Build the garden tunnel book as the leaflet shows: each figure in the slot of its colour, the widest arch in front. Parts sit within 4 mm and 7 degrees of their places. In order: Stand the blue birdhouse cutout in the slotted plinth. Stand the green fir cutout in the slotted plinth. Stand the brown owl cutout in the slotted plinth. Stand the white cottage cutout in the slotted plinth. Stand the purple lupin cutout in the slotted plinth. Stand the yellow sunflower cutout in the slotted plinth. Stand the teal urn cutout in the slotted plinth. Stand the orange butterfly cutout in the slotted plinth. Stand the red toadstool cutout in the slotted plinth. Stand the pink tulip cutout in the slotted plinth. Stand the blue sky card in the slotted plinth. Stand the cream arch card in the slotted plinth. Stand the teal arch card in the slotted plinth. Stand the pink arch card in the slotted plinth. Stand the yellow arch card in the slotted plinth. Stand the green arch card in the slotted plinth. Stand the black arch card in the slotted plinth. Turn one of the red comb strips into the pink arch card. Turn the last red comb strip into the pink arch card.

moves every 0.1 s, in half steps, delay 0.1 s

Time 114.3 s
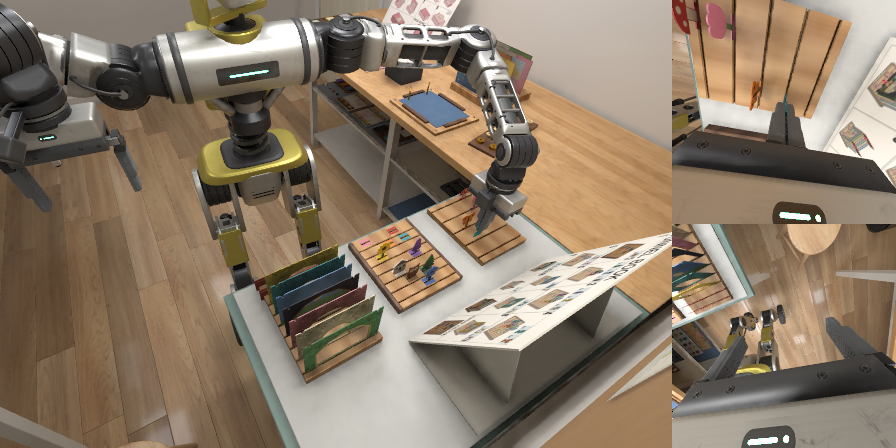C547 R413594347500600500407500462110e348541379 L589655393500600499549500413001e581582463

L410472502e501490508
L398490504502500500500e502492496
L394496502
L392500504
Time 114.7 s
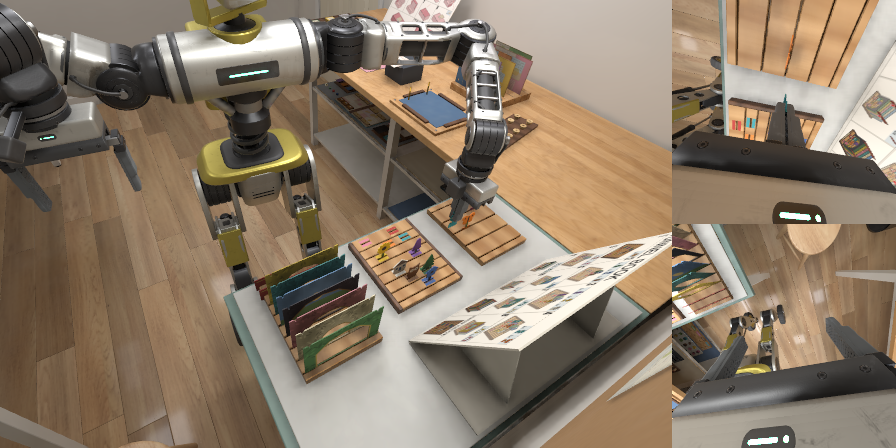C547 R413594347500600500407500462110e348541379 L571651394501600500549500413001e581580464

L396506504
L412524502
L432540502
L462542502
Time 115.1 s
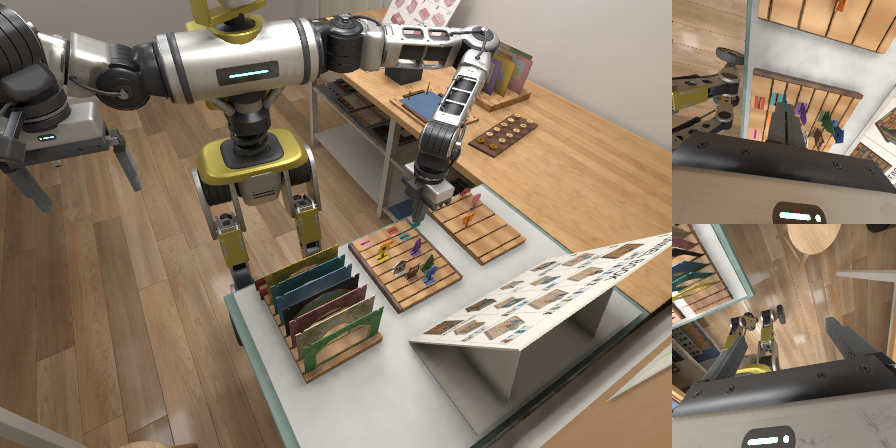C547 R413594347500600500407500462110e348541379 L550654394501600500549500413001e581582458

L486536502
L498522500
L502510498
hold
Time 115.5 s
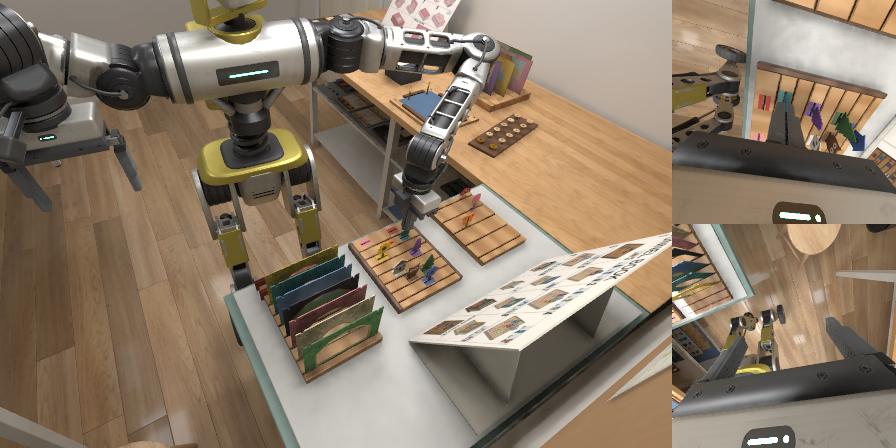C547 R413594347500600500407500462110e348541379 L547660394500600500549500413001e581584454

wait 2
L500502500
L500504500
L500506500
L500508500
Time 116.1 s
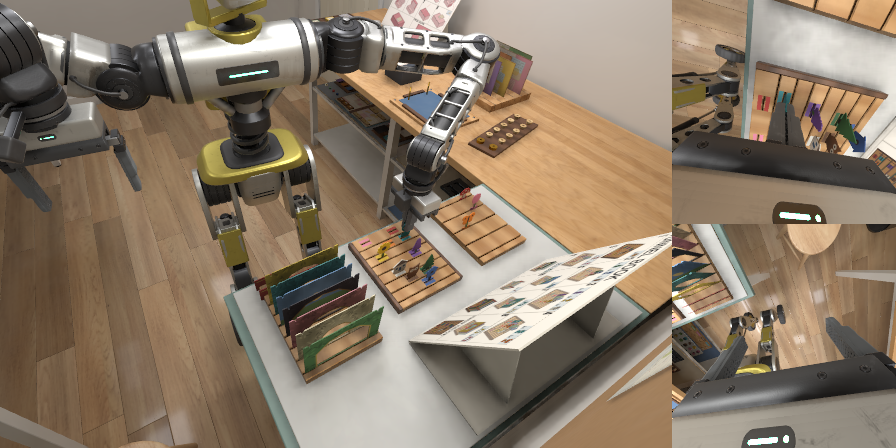C547 R413594347500600500407500462110e348541379 L547661394500600500549500413001e581585454

L500510500
L500510500
L502508500
L502508500
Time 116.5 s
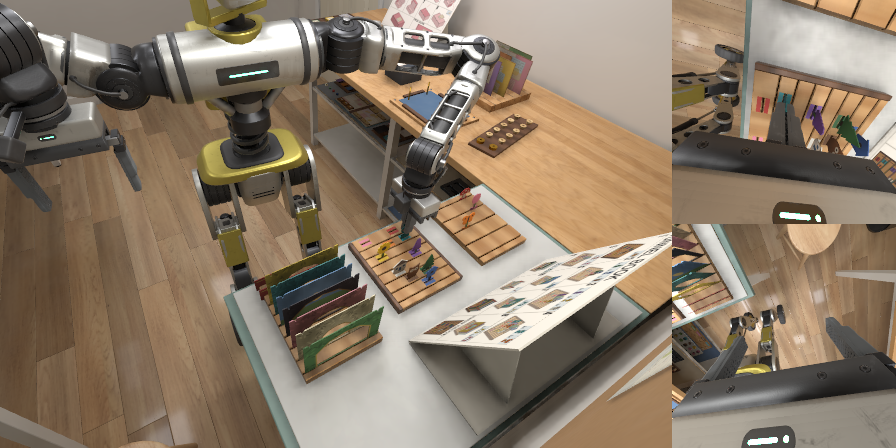C547 R413594347500600500407500462110e348541379 L547663394500600500549500413001e581585454

L500508500
L500510500
L500508500
hold
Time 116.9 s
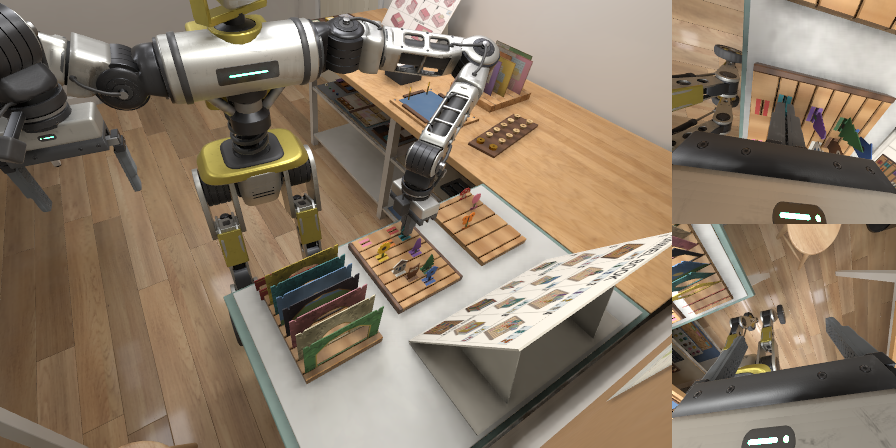C547 R413594347500600500407500462110e348541379 L547665394500600500549500413001e581586453

hold
L500502500500500500513
hold
hold
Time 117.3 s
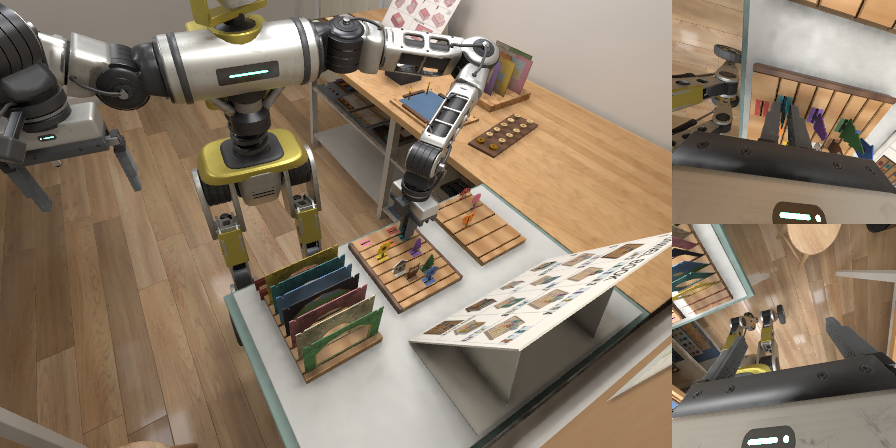C547 R413594347500600500407500462110e348541379 L547665394500600500549500413014e581586453

hold
L500490500
L500474500
L500456500
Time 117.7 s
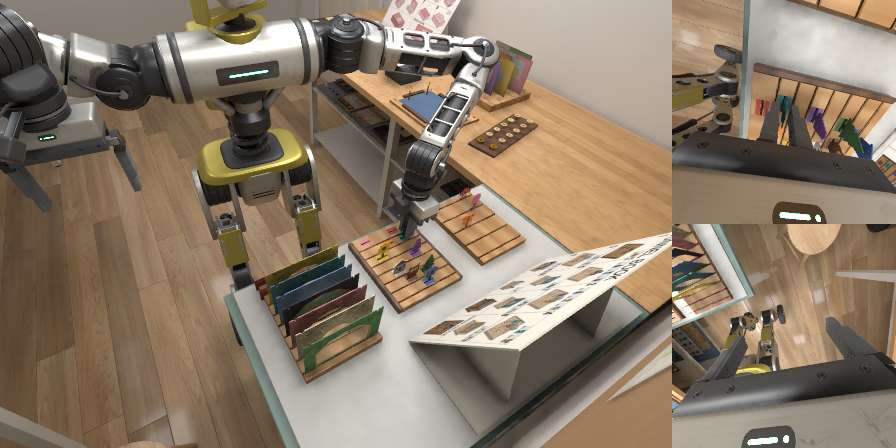C547 R413594347500600500407500462110e348541379 L547663394500600500549500413014e581585454

L500440500
L516440502
L541456509
L568476514
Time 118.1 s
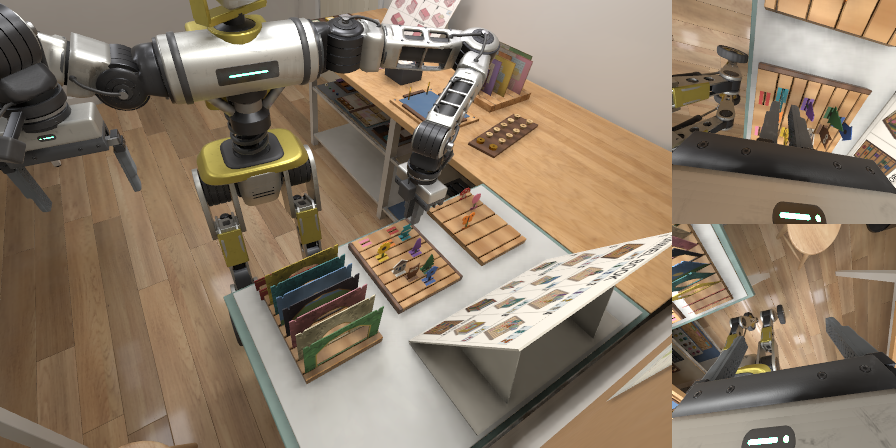C547 R413594347500600500407500462110e348541379 L551651395500600500549500413014e581582459

L589492518
L601500521500500500504
L603504521
L599506519
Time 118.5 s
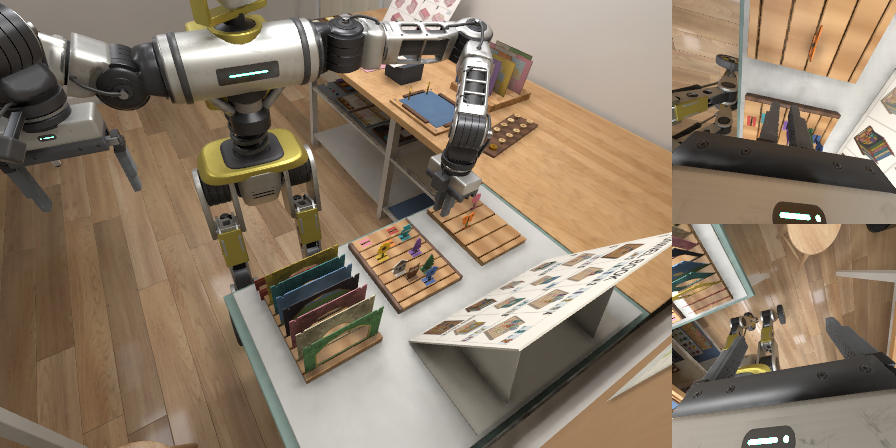C547 R413594347500600500407500462110e348541379 L572651399500600500549500413018e580580469

L591508518
L570514514
L539520510
L517518504
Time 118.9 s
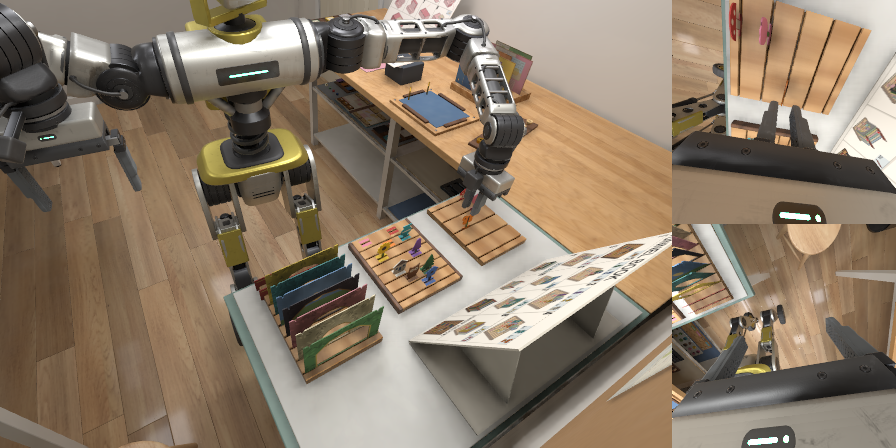C547 R413594347500600500407500462110e348541379 L586653402500600500549500413018e579580472

L504510502
L500504500
hold
hold
L502510502
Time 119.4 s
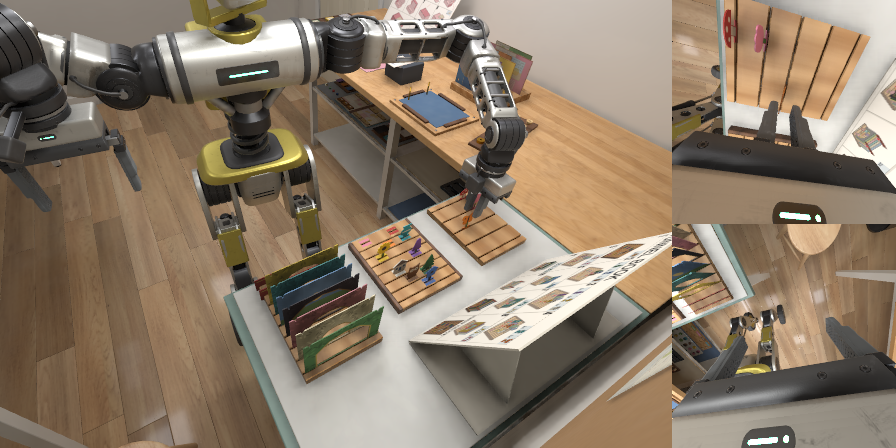C547 R413594347500600500407500462110e348541379 L587655402500600500549500413018e579581471

L502520502
L502534502
L502542500
L500536500
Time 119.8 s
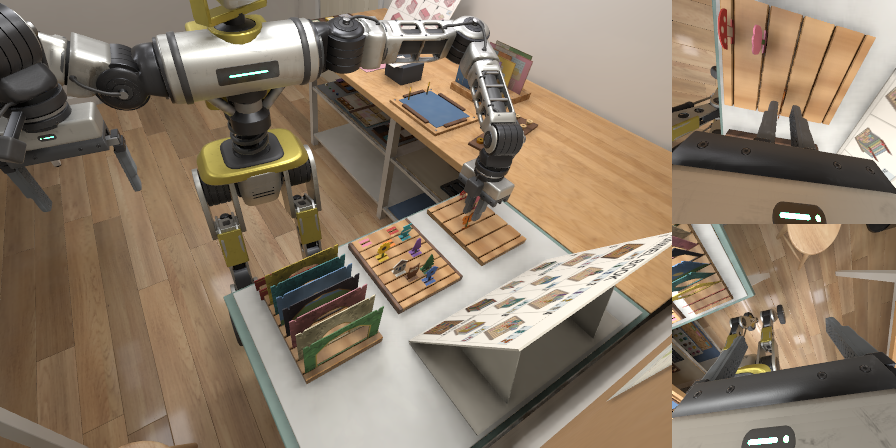C547 R413594347500600500407500462110e348541379 L588660403500600500549500413018e580582470

L500522500
L500512500
hold
hold
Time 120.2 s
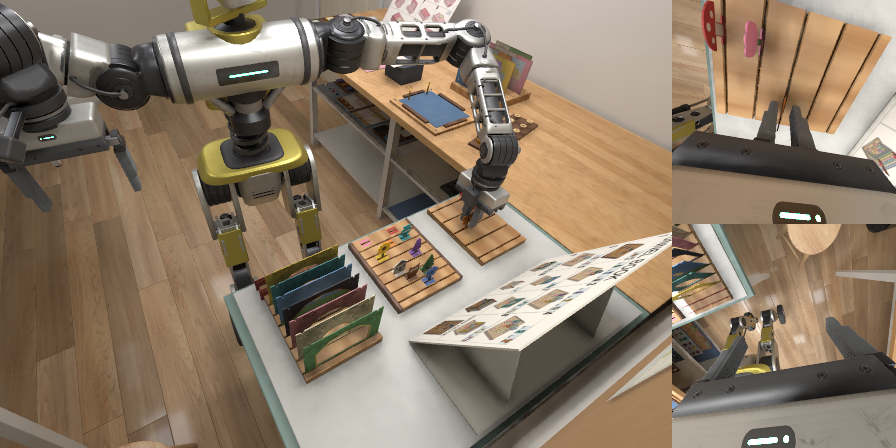C547 R413594347500600500407500462110e348541379 L588665403500600500549500413018e580582469

L500500500500500500482
hold
hold
hold
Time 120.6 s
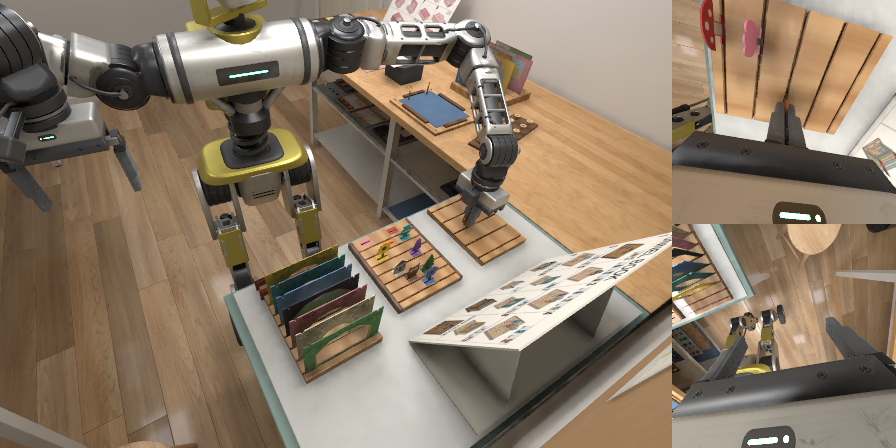C547 R413594347500600500407500462110e348541379 L588665403500600500549500413001e580582469

L500496500
L500482500
L498462498
L483438496
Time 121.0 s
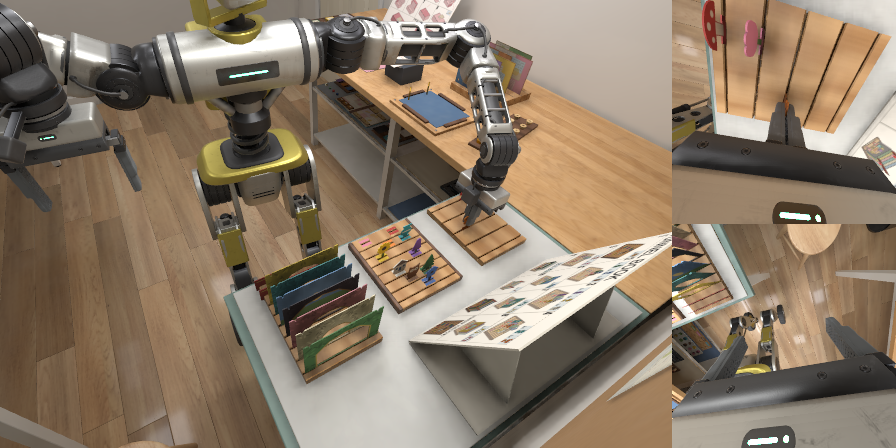C547 R413594347500600500407500462110e348541379 L588662402500600500549500413001e580582470

L465422490
L435436481
L409460474e506492479
Re500494500 L394480470e508494463
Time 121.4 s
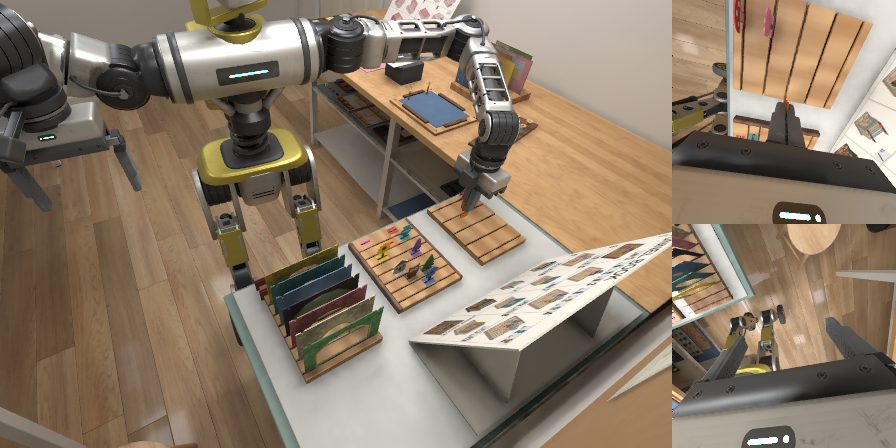C547 R413594347500600500407500462110e348541379 L580649400500600500549500413001e579580471

L392486470e510500451
L392488470e509504439
L392490470e508500429
L398500469
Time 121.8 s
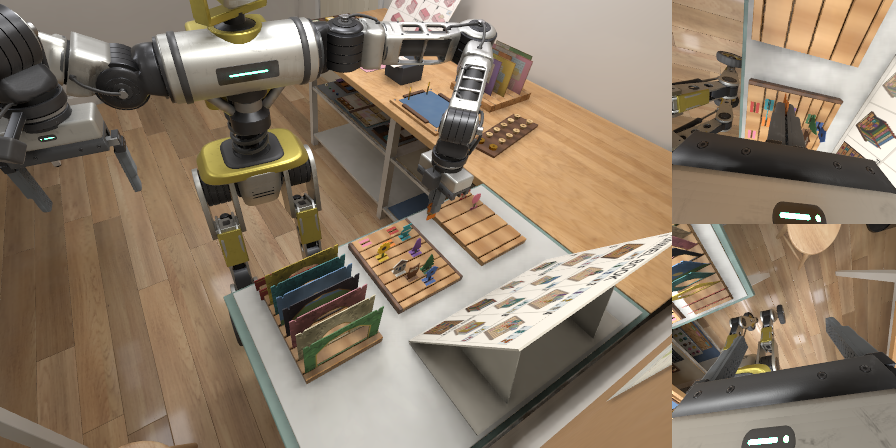C547 R413594347500600500407500462110e348541379 L557646394501600500549500413001e581580461

L408516472
L436546483
L467570492
L490566497
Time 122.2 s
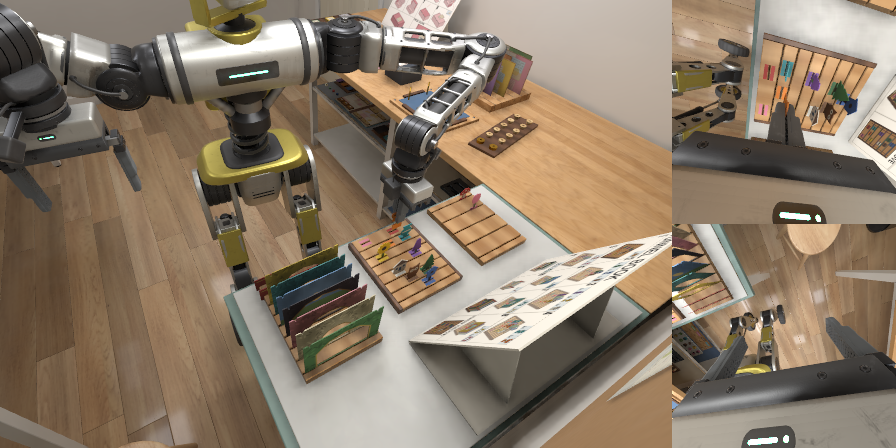C547 R413594347500600500407500462110e348541379 L538649389501600500549500413001e581582445

L498546498
L500524500
L502510500
hold
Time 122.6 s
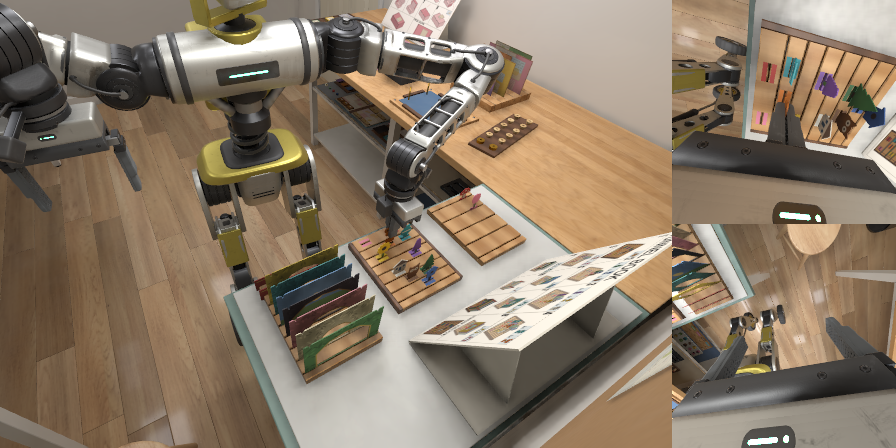C547 R413594347500600500407500462110e348541379 L537660388500600500549500413001e580586442

hold
hold
hold
L500504500
L498506500
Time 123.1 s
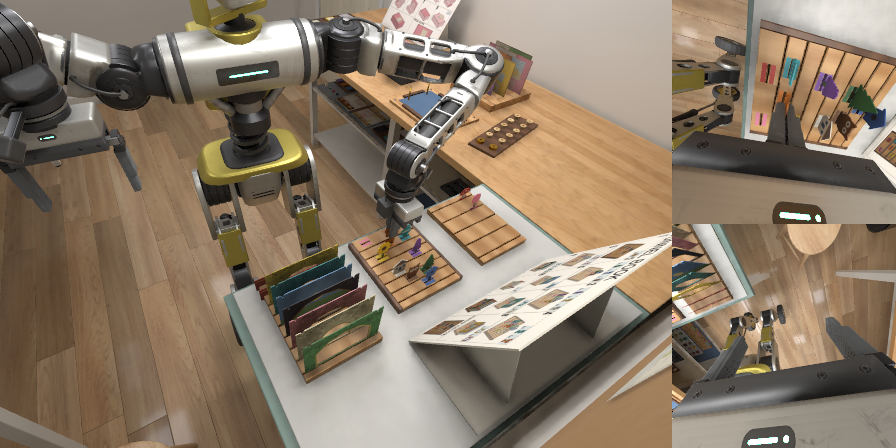C547 R413594347500600500407500462110e348541379 L537660388500600500549500413001e580586443

L498508500
L500510500
L502510500
L500508500
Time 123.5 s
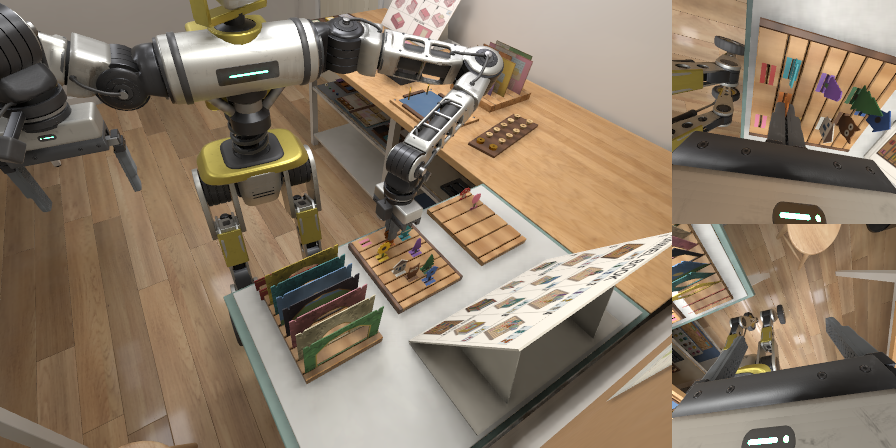C547 R413594347500600500407500462110e348541379 L537663388500600500549500413001e580587442

L500508500
L500510500
L500510500
L500508500
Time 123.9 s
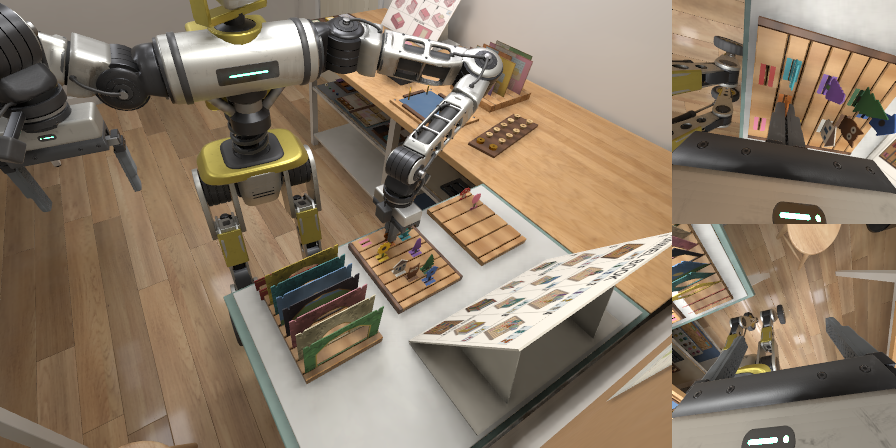C547 R413594347500600500407500462110e348541379 L537664388500600500549500413001e580588442

L500506500
hold
hold
L500500500
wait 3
L500500500500500500513
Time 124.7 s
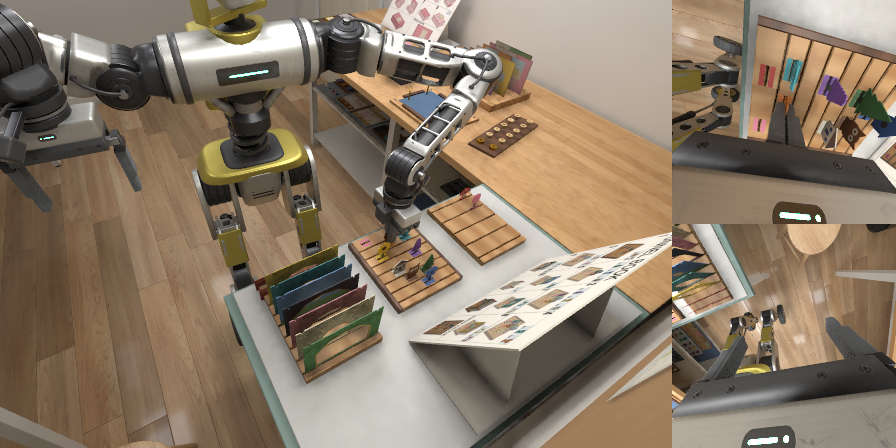C547 R413594347500600500407500462110e348541379 L537665388500600500549500413001e580588442

hold
hold
L500486500
L500468500
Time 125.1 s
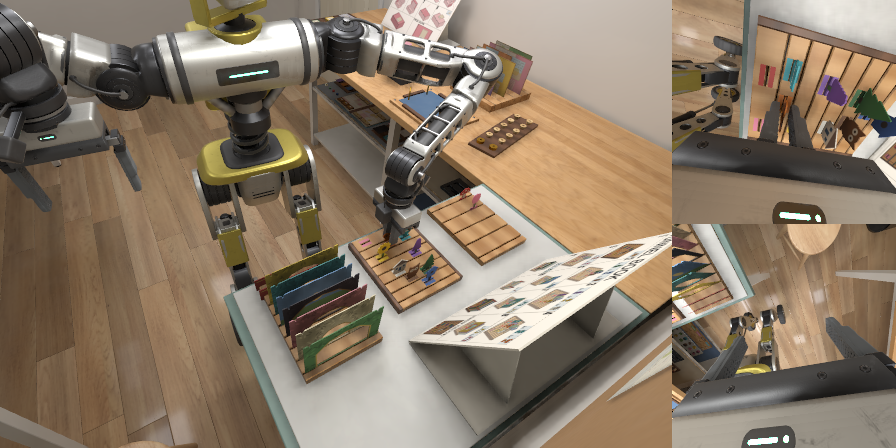C547 R413594347500600500407500462110e348541379 L537664388500600500549500413014e580588442

L500450500
L502442502
L522450518
L546466537
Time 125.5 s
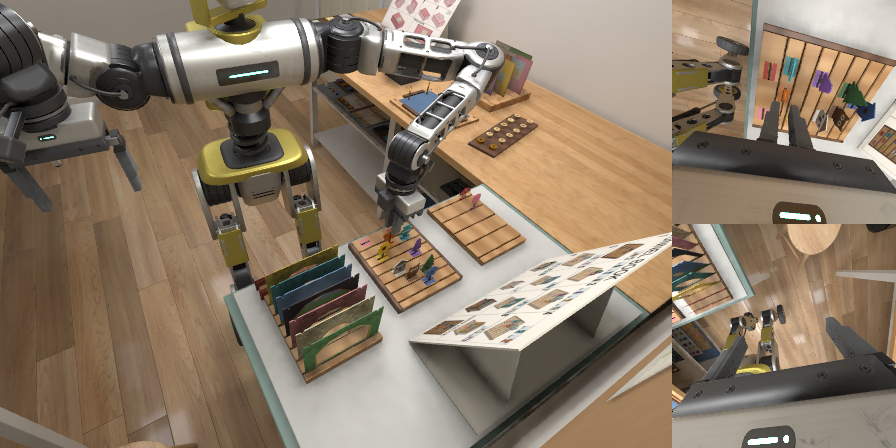C547 R413594347500600500407500462110e348541379 L539653390500600500549500413014e581584446

L568482553
L584492563
L590498568
L590502568500500500504
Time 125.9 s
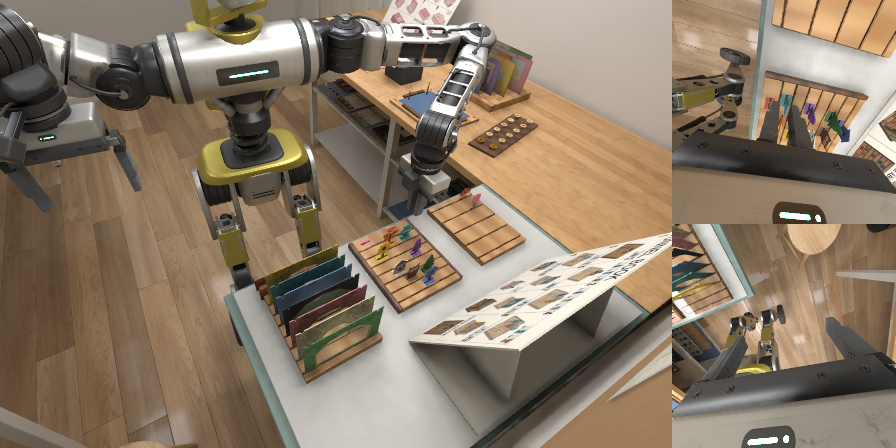C547 R413594347500600500407500462110e348541379 L553650401500600500549500413014e581581463

L590502566
L590504568
L590504568
L590506568e471496562
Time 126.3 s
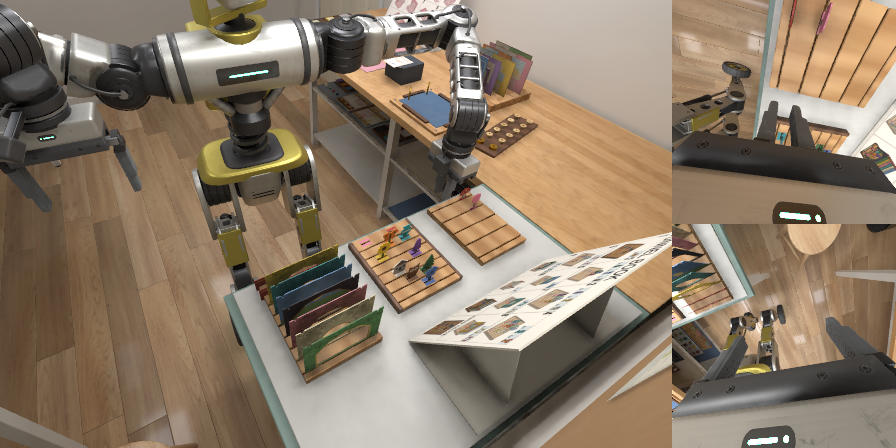C547 R413594347500600500407500462110e348541379 L575651417500600500550500413018e573578487

L586512565e475500549
L579516559
L557522544
L531526525
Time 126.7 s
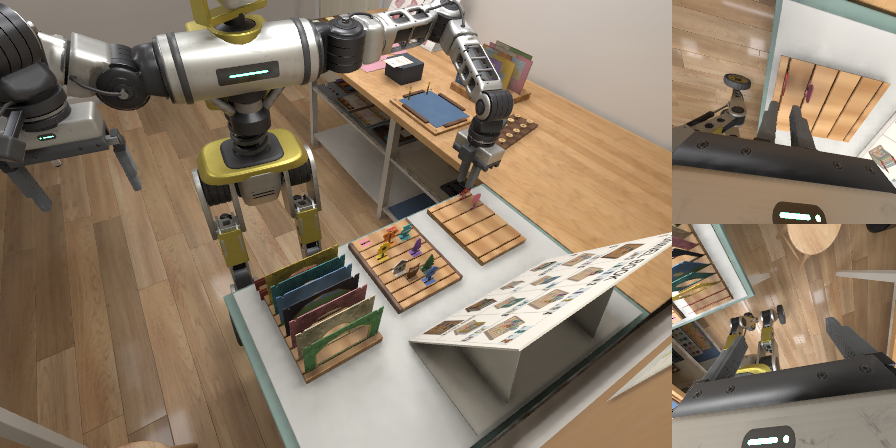C547 R413594347500600500407500462110e348541379 L590654428500600500550500413018e569578494

L513518509
L504508502
hold
hold
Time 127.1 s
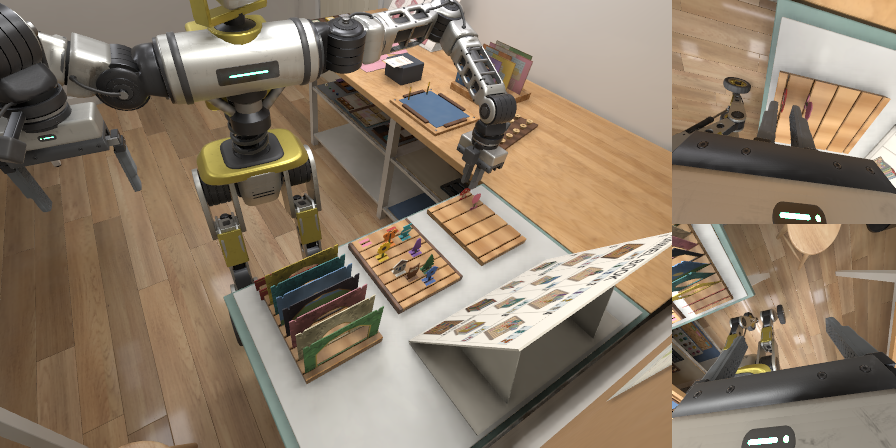C547 R413594347500600500407500462110e348541379 L593657430500600500549500413018e569577494

L500518500
L500536500
L500542500
L502534500
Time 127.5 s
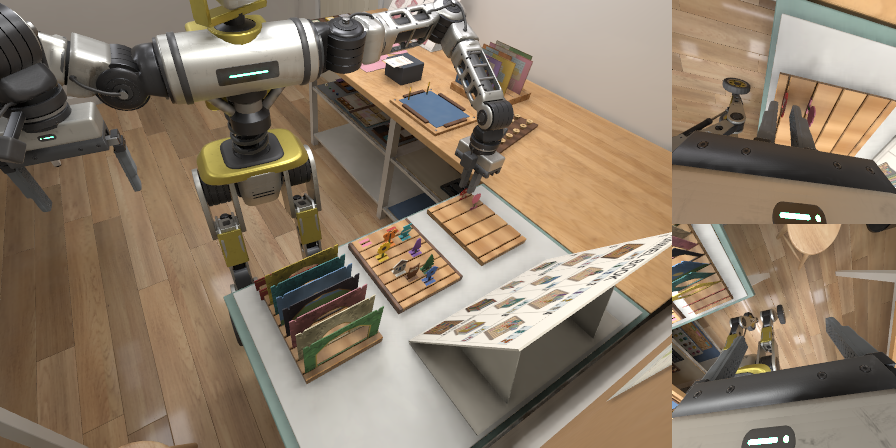C547 R413594347500600500407500462110e348541379 L593663430500600500549500413018e571577492

L500520500
L500508500
hold
hold
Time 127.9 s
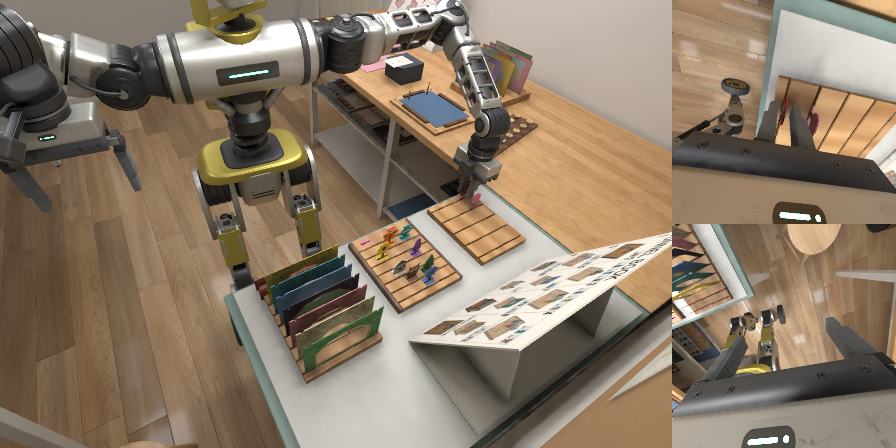C547 R413594347500600500407500462110e348541379 L593666430500600500549500413018e571578491

L500500500500500500482
hold
hold
hold
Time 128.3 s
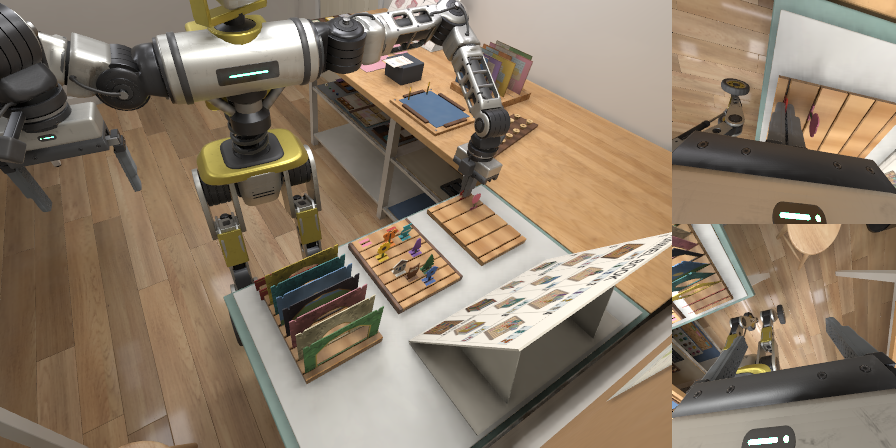C547 R413594347500600500407500462110e348541379 L593666430500600500549500413001e571578491

L500496500
L500482500
L498466498
L485448492
L468438482
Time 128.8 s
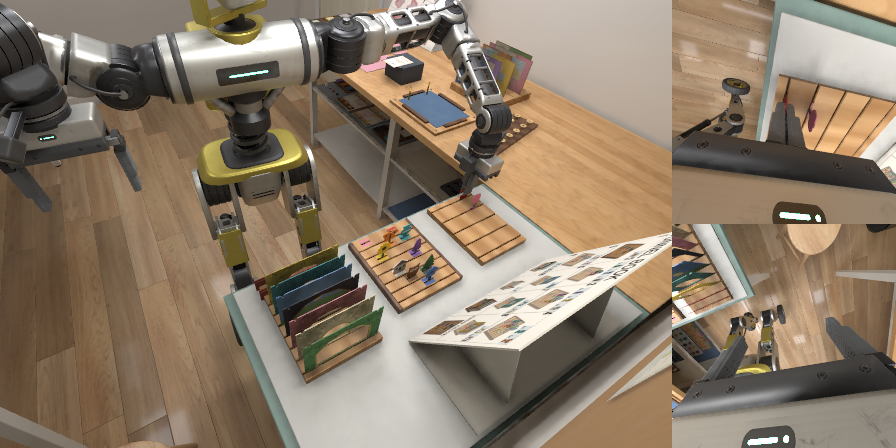C547 R413594347500600500407500462110e348541379 L592661430500600500549500413001e570577493

L442454464
L420480451e514508480
L407498446e522510465
L407502444e527508453
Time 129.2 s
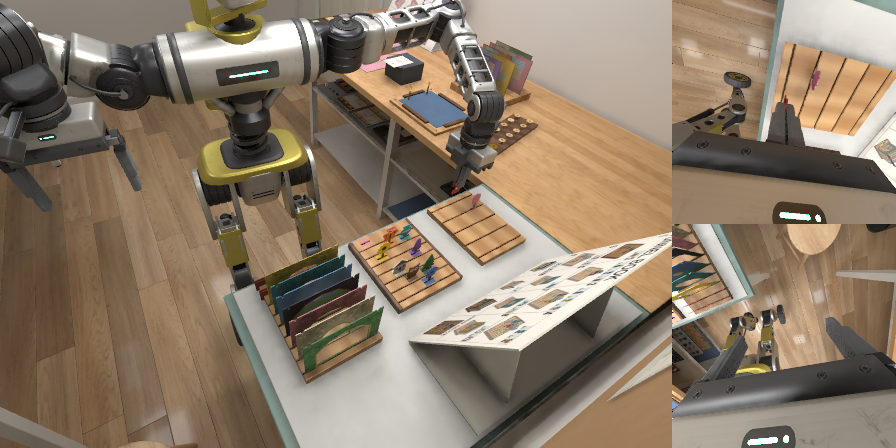C547 R413594347500600500407500462110e348541379 L579653422500600500549500413001e572578490

L405506444e529508440
L405508444
L407506444
L409506444
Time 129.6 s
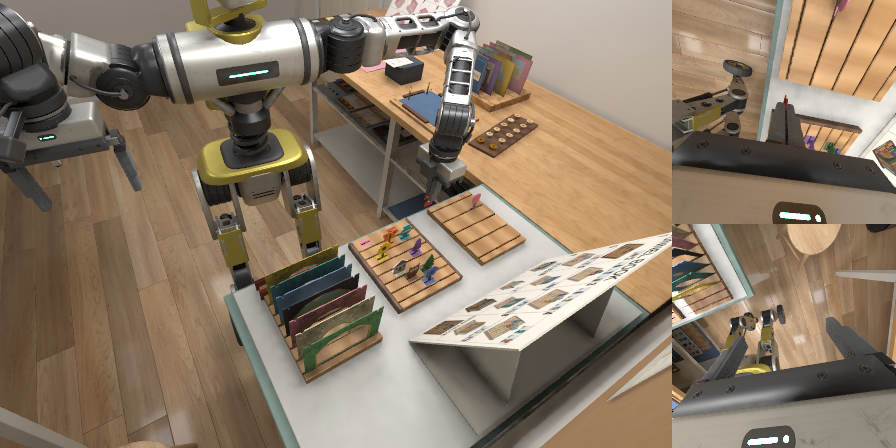C547 R413594347500600500407500462110e348541379 L561654412500600500549500413001e577579479

L416514449
L427524458e514512408
L455530473e505512435
L483528488e501510470
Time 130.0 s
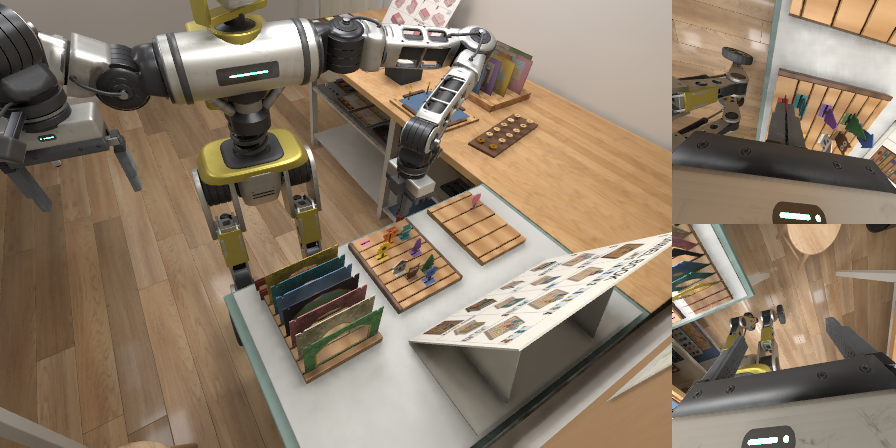C547 R413594347500600500407500462110e348541379 L543657401500600500549500413001e581583459

L496520498
L500510500
hold
hold
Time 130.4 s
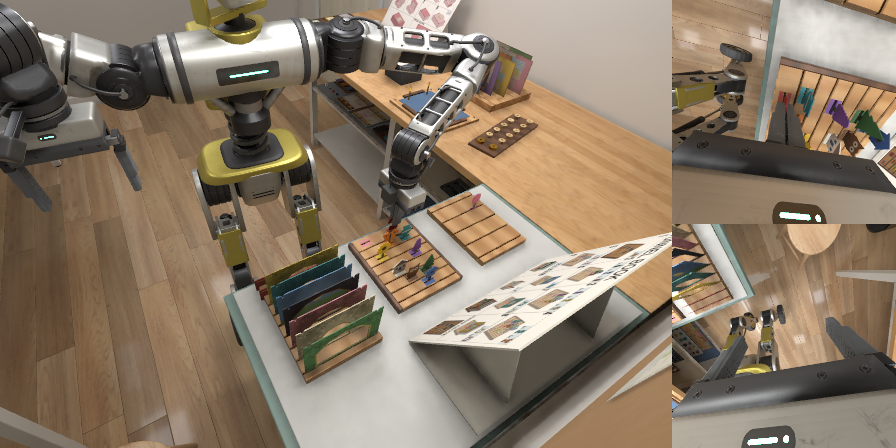C547 R413594347500600500407500462110e348541379 L540661399500600500549500413001e581585455

hold
L500502500
L500504500
L500508502
L500508500
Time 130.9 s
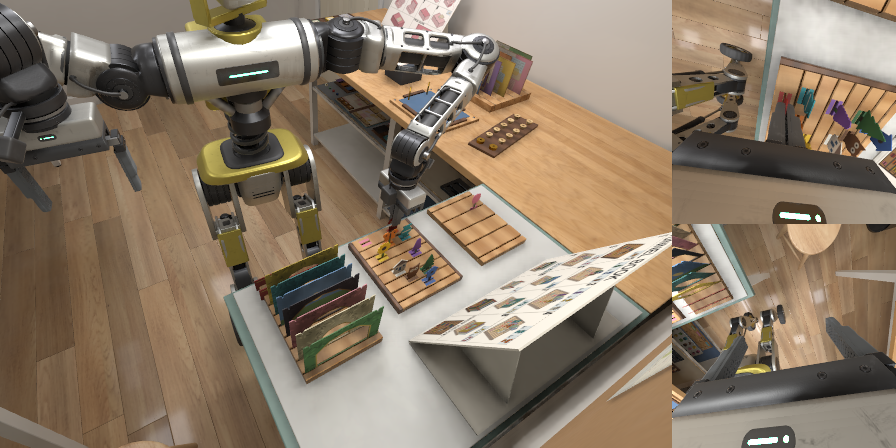C547 R413594347500600500407500462110e348541379 L540662400500600500549500413001e581585455

L502510500
L502510500
L500508500
L500508500
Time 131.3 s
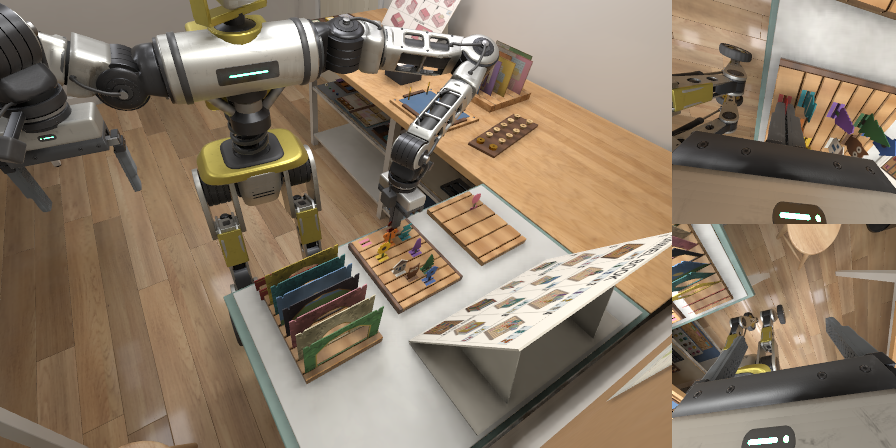C547 R413594347500600500407500462110e348541379 L541664399500600500549500413001e581585455

L500508500
L500510500
hold
hold
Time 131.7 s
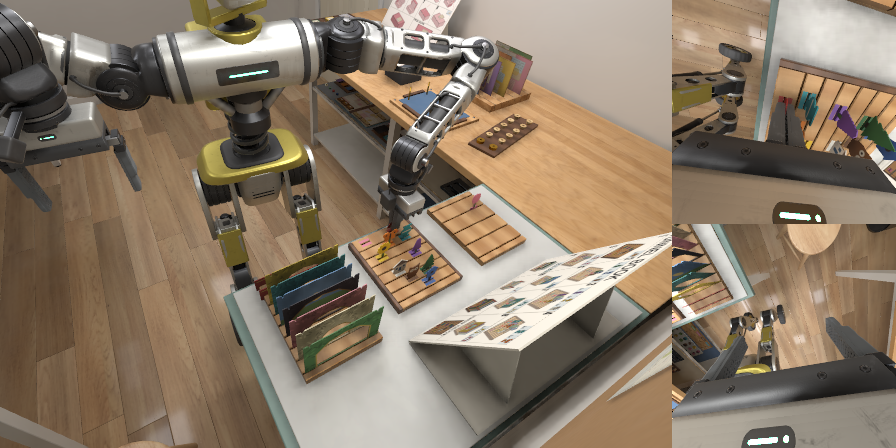C547 R413594347500600500407500462110e348541379 L541666399500600500549500413001e581586454

L500502500
hold
hold
L500502500500500500513
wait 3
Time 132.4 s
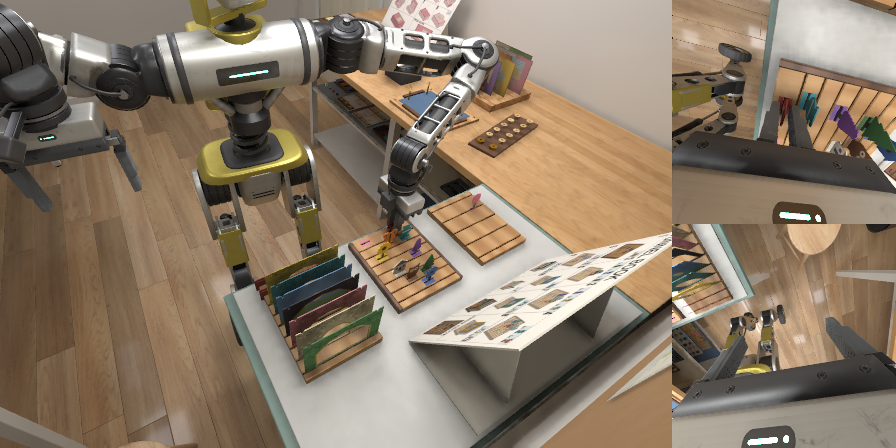C547 R413594347500600500407500462110e348541379 L541666399500600500549500413014e581586454

L500492500
L500476500
L500458500
L500446500
L515448506
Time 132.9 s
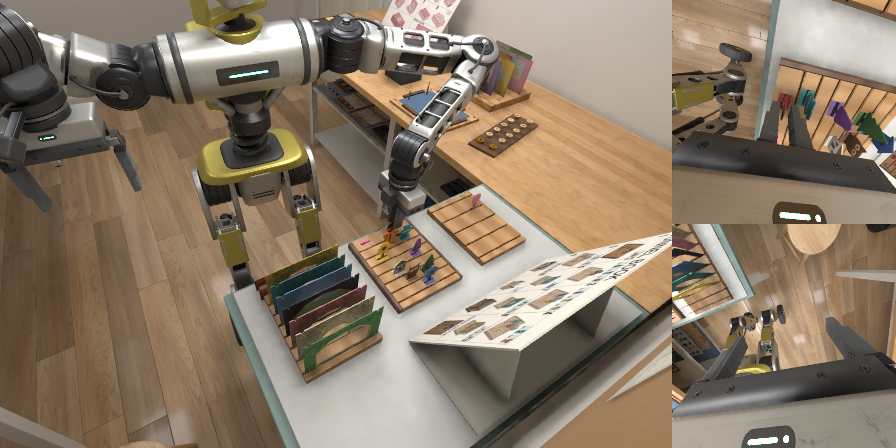C547 R413594347500600500407500462110e348541379 L541661399500600500549500413014e581585455

L542460515
L567476525
L584488533
L592494534
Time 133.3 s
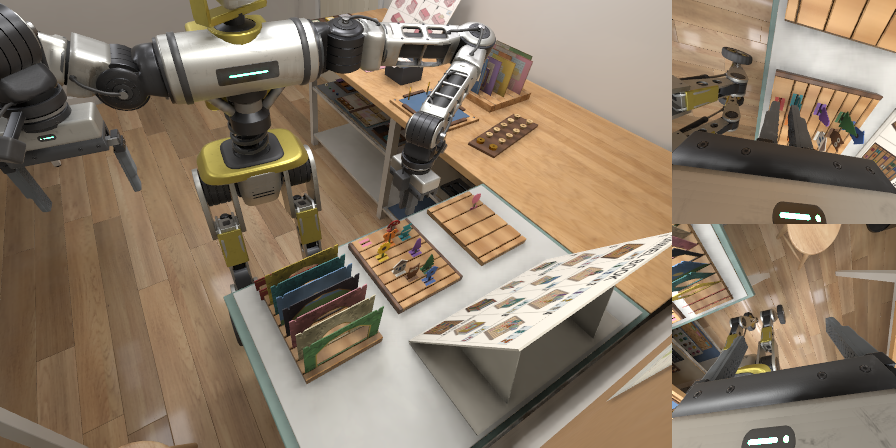C547 R413594347500600500407500462110e348541379 L548652402500600500549500413014e581581465

L595496536
L595498536500500500504
L595496536
L595496536
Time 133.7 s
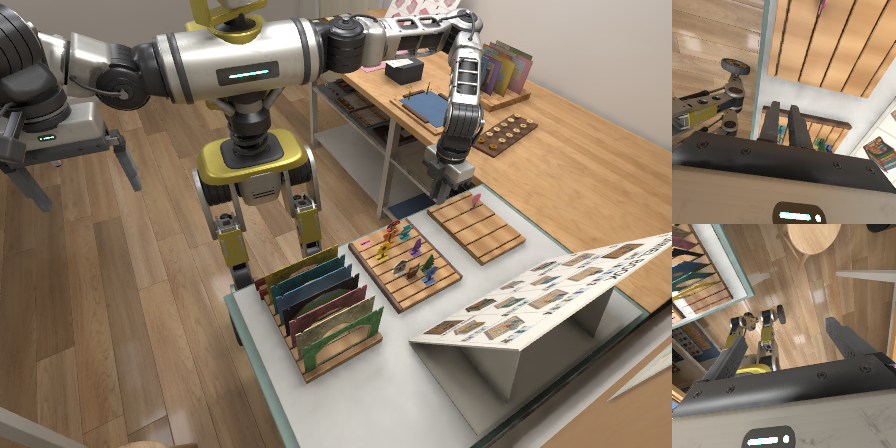C547 R413594347500600500407500462110e348541379 L571651411499600500549500413018e576579482

L595498536
L590500534
L582504533e495502513
L563510525e498504504
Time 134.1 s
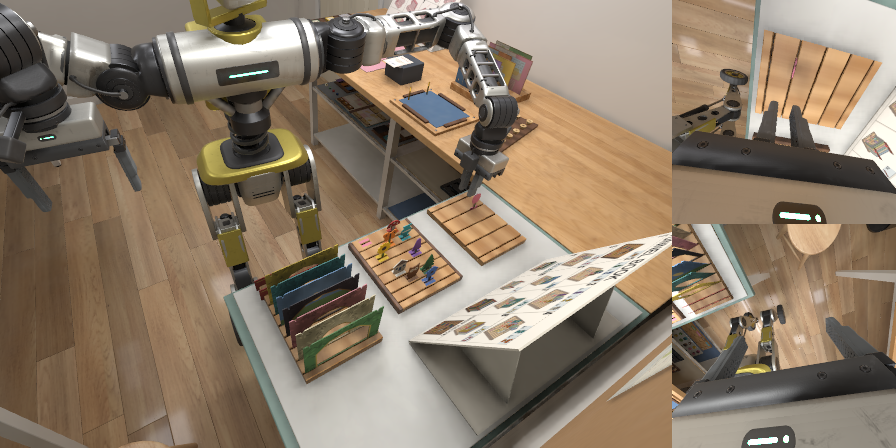C547 R413594347500600500407500462110e348541379 L591651418499600500549500413018e574578486

L536516514e502504500
L515516504e504500496
L504510500e504500498
Le502500500
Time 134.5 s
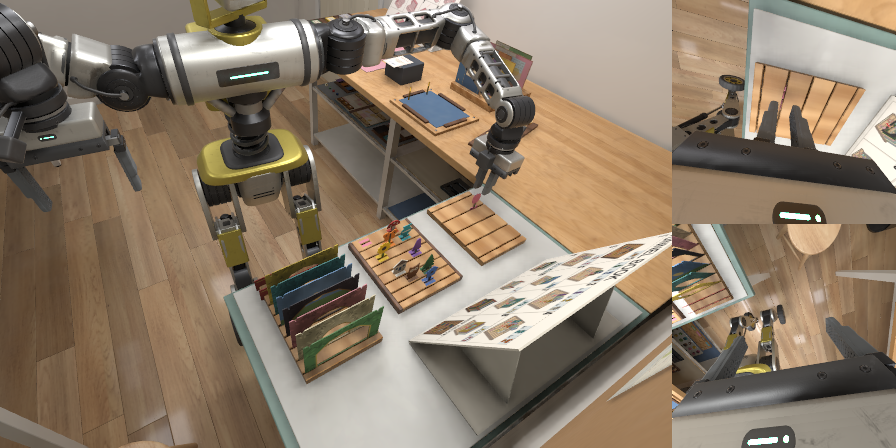C547 R413594347500600500407500462110e348541379 L598654421499600500549500413018e574578486

hold
L500500500
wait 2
L498510500
L498520500
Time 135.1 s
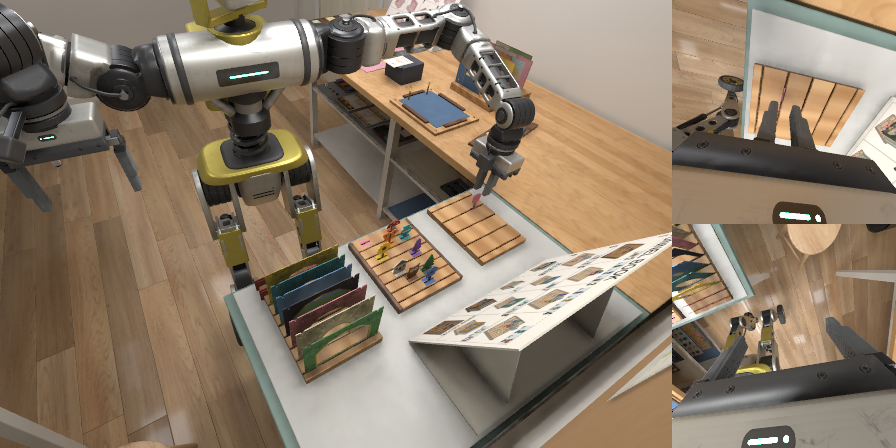C547 R413594347500600500407500462110e348541379 L598654421500600500549500413018e574579486

L498534500
L500542498
L500536500
L500522500
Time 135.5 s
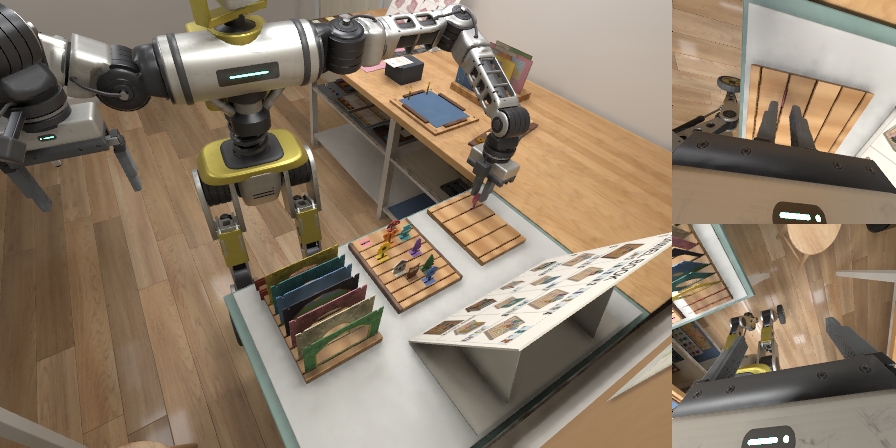C547 R413594347500600500407500462110e348541379 L598662421500600500549500413018e575579483

L498512500
hold
hold
L500500500500500500482
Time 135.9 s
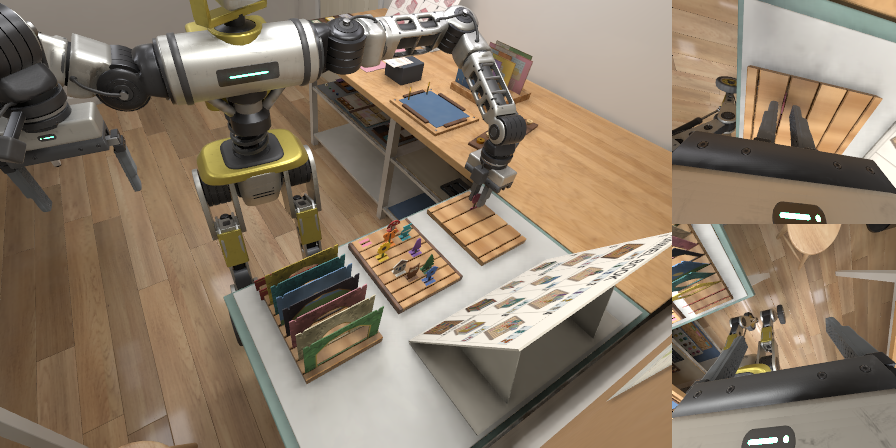C547 R413594347500600500407500462110e348541379 L598664421500600500549500413018e575579483

hold
hold
hold
L500496500
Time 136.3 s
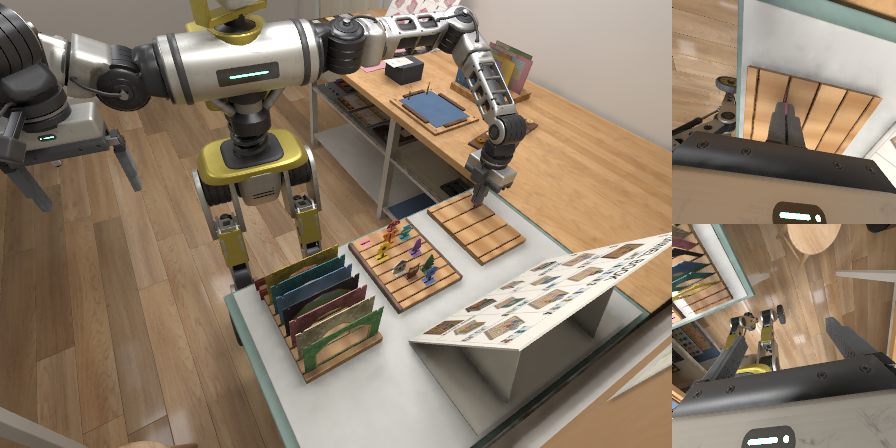C547 R413594347500600500407500462110e348541379 L598664421500600500549500413001e575579483

L500484500
L498466498
L483442492
L466426486
